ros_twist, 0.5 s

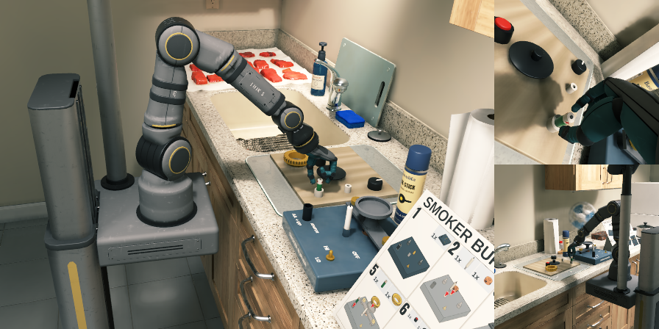R 460 1 977, 0 0 -100, 100 -8 0, 16, tips 13 20 104, 13 59 105, 5 37 62. Base. Camera 7 -1032 1611, 21 86 -47, 97 -22 4

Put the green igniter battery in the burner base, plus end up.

twist: {linear: {x: 0.000, y: 0.000, z: 0.000}, angular: {x: 0.00, y: 0.00, z: 0.00}}
gripper: {position: 0.008}
thumb: {thumb_x: 0.000, thumb_y: 0.013, thumb_z: 0.000}
index: {index_x: 0.000, index_y: -0.009, index_z: 0.000}
middle: {middle_x: 0.000, middle_y: 0.000, middle_z: 0.000}
cmd_vel: {linear: {x: 0.000, y: 0.000}, angular: {z: 0.000}}
